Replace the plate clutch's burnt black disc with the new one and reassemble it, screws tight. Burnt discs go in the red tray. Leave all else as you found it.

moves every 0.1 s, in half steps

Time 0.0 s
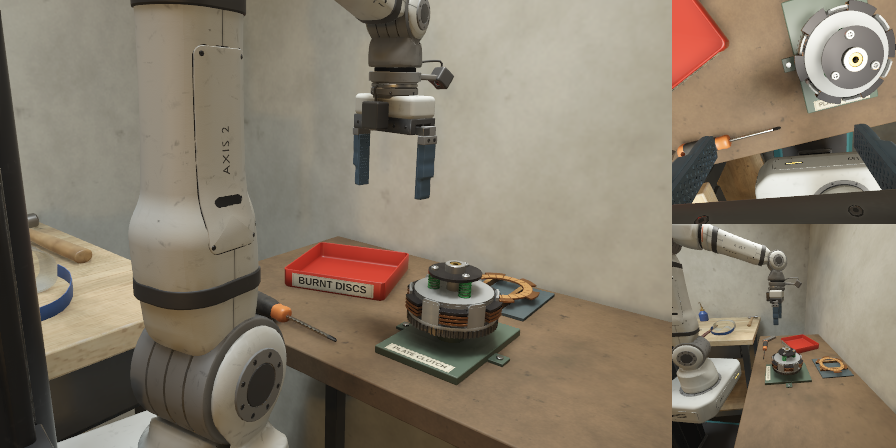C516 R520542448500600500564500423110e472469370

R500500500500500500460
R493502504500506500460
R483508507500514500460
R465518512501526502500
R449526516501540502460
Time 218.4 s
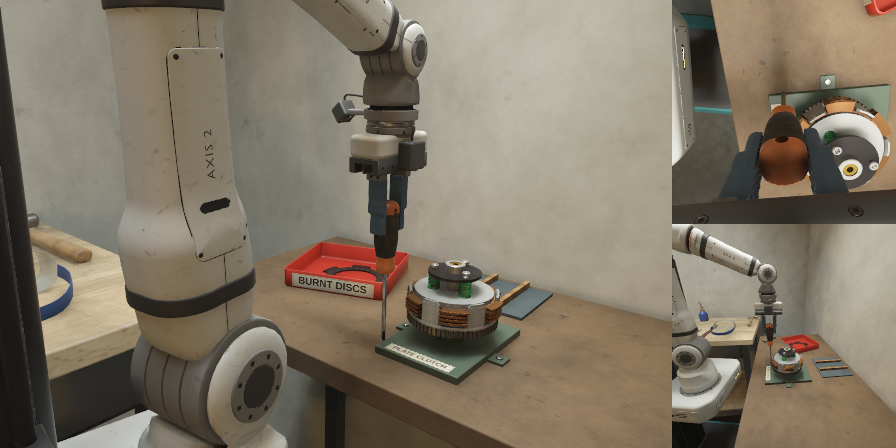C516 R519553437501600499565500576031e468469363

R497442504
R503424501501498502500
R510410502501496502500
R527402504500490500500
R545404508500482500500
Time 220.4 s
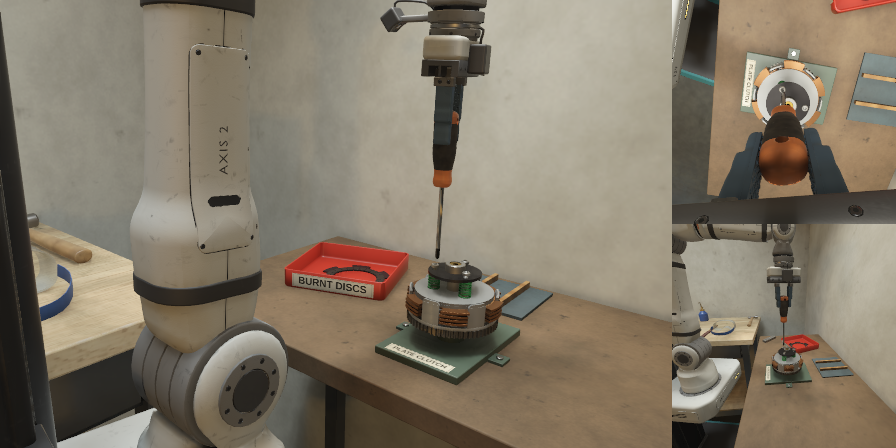C516 R537525440499600501543500590031e474469372

R498520501
hold
R499510503
R501510502
hold
hold
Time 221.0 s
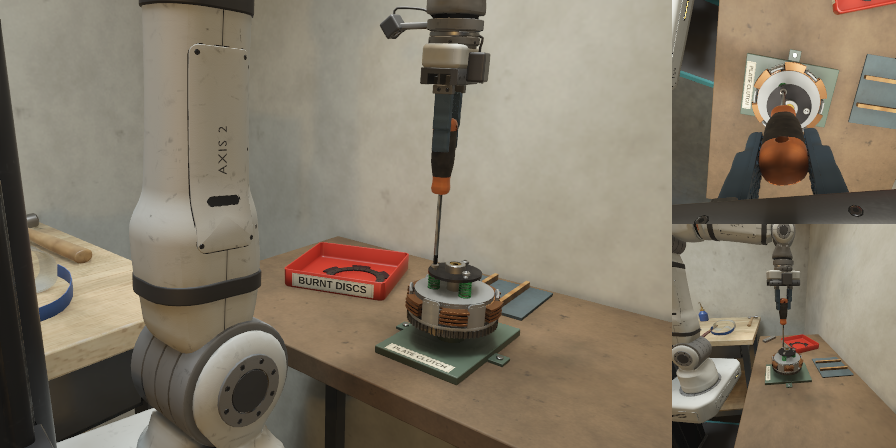C516 R537526440499600501543500590031e474469372

R500508500501548502500
R499508498500598500500
R497508499500626500500
R497508499498628501500
R498508501499628503500
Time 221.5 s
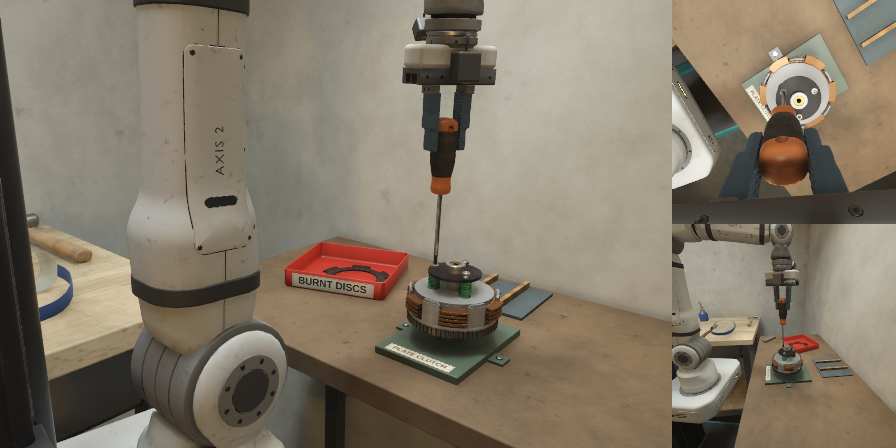C516 R537527439500600502596500528031e473469371

R497508499501628502500
R496508500500628500500
R496508502500628500500
R499508503499628503500
R499508503501628502500
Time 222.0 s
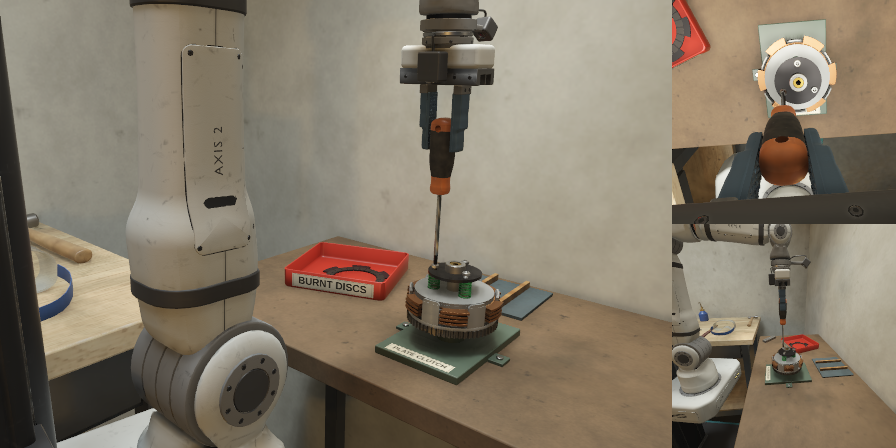C516 R536527439502600501569499428031e473469370

R497508504501628502500
R497508504500628500500
R497508504501628502500
R500508504501628502500
R500508504501630502500
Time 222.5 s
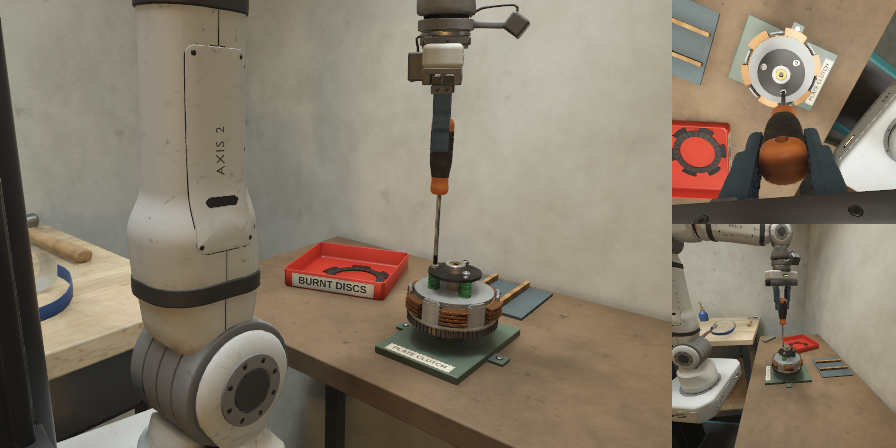C516 R536527440502600499468500405031e473469371

R500508504500630500500
R500508504500628500500
R502506504500628500500
R502506504501628502500
R504506503501628502500
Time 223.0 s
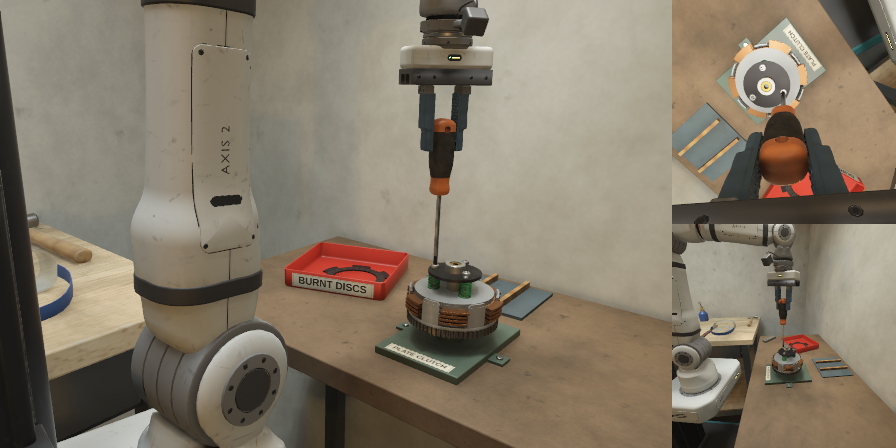C516 R536527441501600497401500485031e474469372

R503506501500628500500
R503504501500620500500
R501498502500580500500
R500490500500528500500
R498488501500458500500
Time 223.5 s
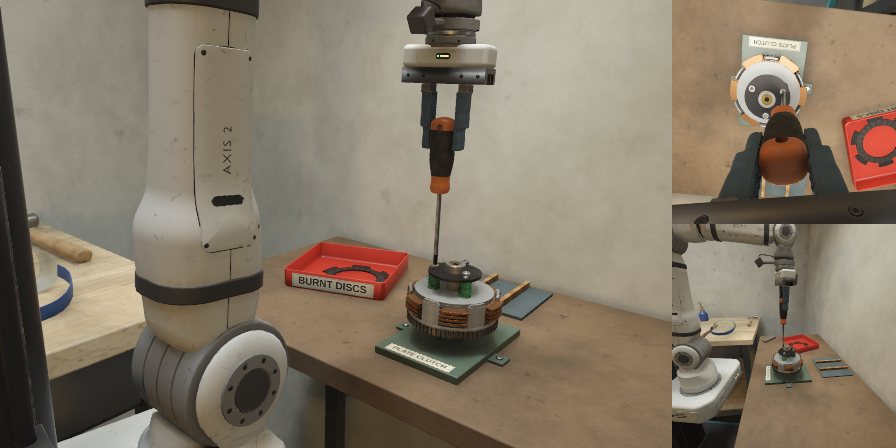C516 R536526441499600498413500549031e475469373

R497492499502406499500
R497498499501378502500
R497500499501372502500
R497500499500370500500
R496500497502370499500
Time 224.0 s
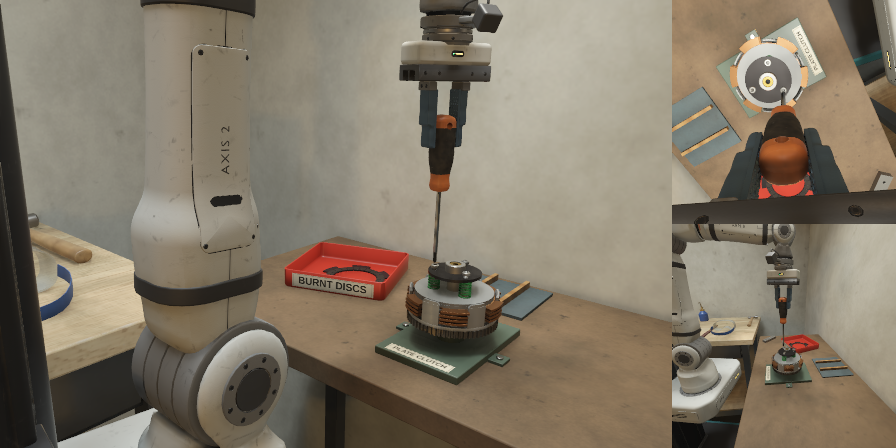C516 R536526441501600498410500457031e474469372

R498498496500372500500
R501500497500372500500
R501500497500370500500
R500500496500370500500
R500498496500370500500
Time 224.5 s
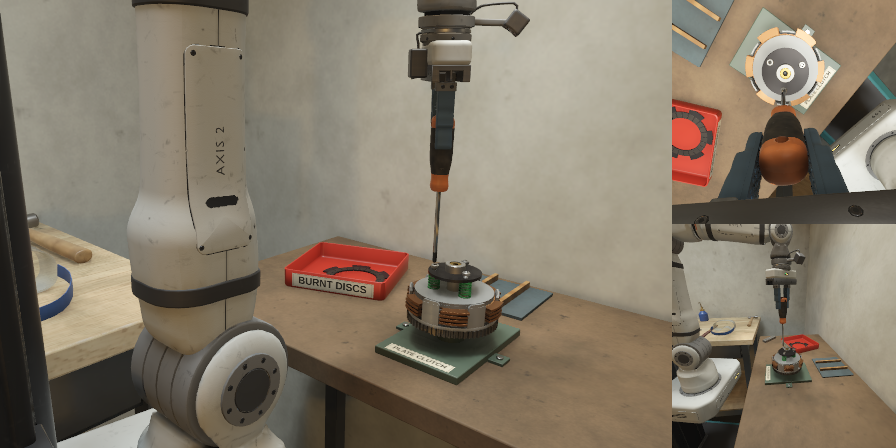C516 R536526440502600500509500400031e473469371

R504498498500372500500
R504498498500372500500
R504500498500370500500
R502500499500370500500
R502500499500370500500
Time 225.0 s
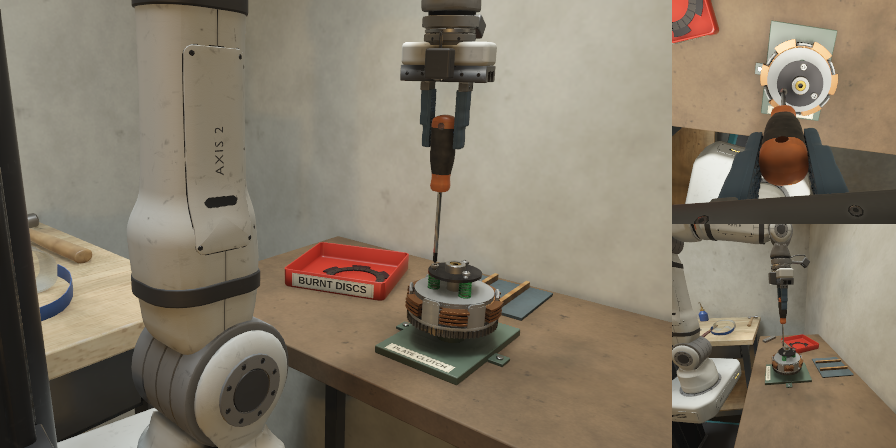C516 R536526439501600501593500464031e473469371

R503498501500370500500
R503500501500370500500
R503500501500372500500
R503500501500372500500
R502498504502370499500
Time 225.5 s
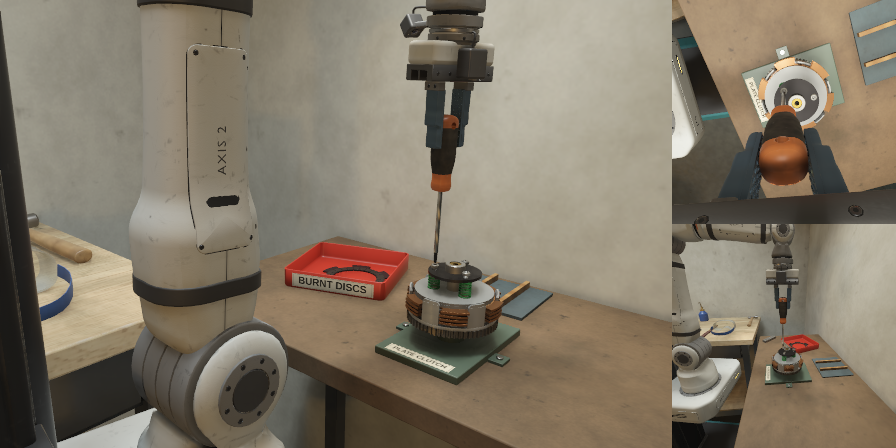C516 R537526440499600501574500567031e474469372

R502500504503378501500
R499508503500420500500
R500514500500474500500
R499512498500542500500
R499506498500594500500
